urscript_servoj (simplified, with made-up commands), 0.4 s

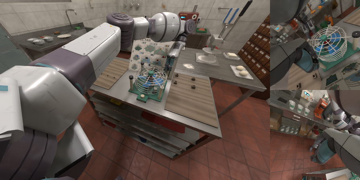R joints 167 53 -136 89 -46 115 32, 620 -439 284, 0 0 -100, -100 9 0, 36, tips 21 30 153, 30 86 155, 6 86 155. L joints 131 32 -106 55 126 -114 -139, 814 300 146, 1 -2 -100, 96 28 0, 21, tips 22 -36 153, 30 -79 155, 6 -76 155. Torso joints 363. Base. Head 45 45. Camera 215 58 495, 50 50 -70, 71 -71 0
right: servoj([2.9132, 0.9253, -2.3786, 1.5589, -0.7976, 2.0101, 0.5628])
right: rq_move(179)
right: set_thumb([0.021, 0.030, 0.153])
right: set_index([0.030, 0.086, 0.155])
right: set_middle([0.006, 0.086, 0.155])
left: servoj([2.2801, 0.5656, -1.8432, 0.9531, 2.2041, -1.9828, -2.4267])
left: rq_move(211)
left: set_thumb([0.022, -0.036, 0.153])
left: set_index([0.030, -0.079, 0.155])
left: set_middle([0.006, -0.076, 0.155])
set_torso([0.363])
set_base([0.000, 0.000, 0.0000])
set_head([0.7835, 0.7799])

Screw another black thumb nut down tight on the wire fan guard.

right: servoj([2.9152, 0.9236, -2.3791, 1.5586, -0.7953, 2.0099, 0.5634])
left: servoj([2.3888, 0.4838, -2.0913, 0.9823, 2.1778, -1.9970, -2.8440])
left: rq_move(204)
left: set_thumb([0.022, -0.035, 0.153])
left: set_index([0.030, -0.081, 0.154])
left: set_middle([0.005, -0.078, 0.155])
set_base([0.000, 0.000, 0.0001])
set_head([0.7814, 0.7799])
